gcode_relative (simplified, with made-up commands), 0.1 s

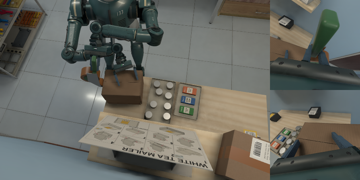R 494 103 213, 79 28 -54, 33 -94 0, 110. L 497 -59 388, 82 -13 -55, 1 -97 23, 22. Base. Camera 947 227 1228, -36 -7 -93, -2 100 -7

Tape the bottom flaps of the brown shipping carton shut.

T2 G91 G1 X-0.7 Y6.2 Z2.3 A-1.4 B0.4 C0.0 S0.3
